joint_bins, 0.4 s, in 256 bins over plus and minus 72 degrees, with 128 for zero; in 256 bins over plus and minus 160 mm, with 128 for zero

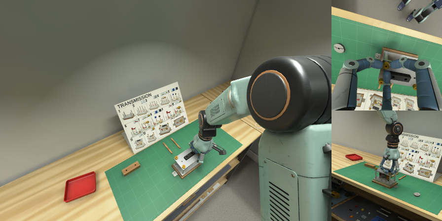R joints 1 23 115 0 33 -105, 420 -10 92, 0 0 -100, -22 97 0, 19, tips 0 -18 133, 15 9 133, -15 9 132. Torso joints 269. Base. Camera 57 201 724, 75 -8 -66, -11 -99 0

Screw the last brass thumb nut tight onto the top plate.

128 128 129 128 127 38 15 128 132 128 124 126 128 131 126 128 128 128 128 128
